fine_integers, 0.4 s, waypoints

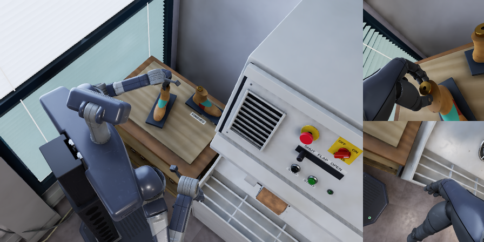R 223 -271 238, -42 0 -91, 91 0 -42, 96, tips 15 -12 123, 21 106 124, 4 106 125, -13 107 122, -28 104 102. L 529 306 174, 1 0 -100, -81 -59 -1, 29, tips 15 -24 125, 24 -67 126, 6 -69 125, -10 -41 66, -22 -39 60. Base. Camera -112 -570 1666, 33 38 -86, 81 -59 6
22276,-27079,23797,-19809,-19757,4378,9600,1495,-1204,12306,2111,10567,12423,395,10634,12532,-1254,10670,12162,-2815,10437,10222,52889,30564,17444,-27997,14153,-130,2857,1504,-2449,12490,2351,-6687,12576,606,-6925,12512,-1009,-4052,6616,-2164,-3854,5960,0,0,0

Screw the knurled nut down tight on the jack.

22266,-27038,23812,-19813,-19759,4382,9600,1492,-1200,12307,2113,10562,12425,393,10631,12533,-1256,10666,12164,-2816,10434,10224,52894,30620,17354,-23581,20760,77,1182,1534,-3065,12333,2372,-6343,12443,607,-6556,12431,-1009,-4053,6519,-2149,-3906,5895,-3,2,-2
